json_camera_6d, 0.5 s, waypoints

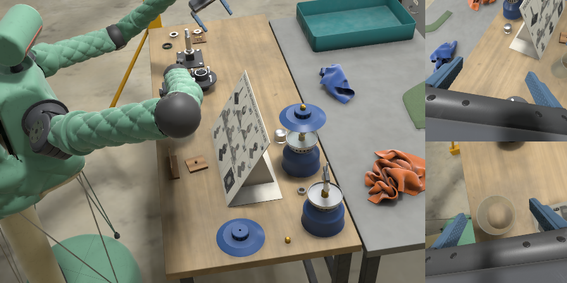R -123 -169 2043, 0 25 97, 99 -13 3, 110. L 19 -476 2130, 58 82 1, -81 57 -9, 110. Camera 1388, -8 -75 -65
{"right": {"position": [-0.123, -0.169, 2.043], "rotation": [-0.138, -0.959, 0.246, 0.990, -0.134, 0.033], "gripper": 0.110}, "left": {"position": [0.019, -0.476, 2.130], "rotation": [0.079, -0.049, -0.996, -0.813, 0.575, -0.093], "gripper": 0.110}}

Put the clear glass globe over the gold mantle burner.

{"right": {"position": [-0.133, -0.129, 2.096], "rotation": [-0.322, -0.930, 0.177, 0.935, -0.283, 0.213], "gripper": 0.110}, "left": {"position": [0.019, -0.476, 2.130], "rotation": [0.078, -0.049, -0.996, -0.813, 0.575, -0.092], "gripper": 0.110}}
